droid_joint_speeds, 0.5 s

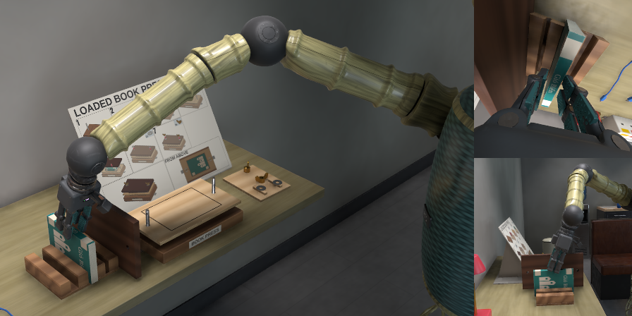R joints 113 8 40 64 111 61 -90, 1000 -103 134, 27 -25 -93, 69 72 0, 29. Torso joints 616. Camera 629 1368 1139, -1 -87 -49, -100 -1 3

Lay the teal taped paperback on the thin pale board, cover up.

[-0.03, -0.02, -0.04, -0.04, 0.02, -0.04, -0.02, 0.74, 0.001]
